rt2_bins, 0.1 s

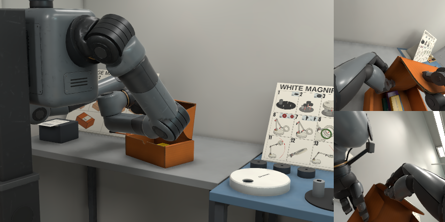R 573 40 218, 87 -15 -47, 47 -6 88, 0, tips 17 38 123, 24 52 124, 6 52 124, -14 43 56. L 621 42 121, -24 -87 -43, -96 14 24, 2, tips 16 -30 123, 24 -48 124, 6 -50 124, -14 -43 56. Base. Camera -765 -1060 494, 77 60 -19, 62 -79 1

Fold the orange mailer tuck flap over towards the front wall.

0 129 128 124 127 125 128 255 127 129 127 128 129 128 128 129 128 128 128 128 128 128 128 128 131 128 255 128 128 128 128 128 128 128 128 128 128 128 128 128 128 128
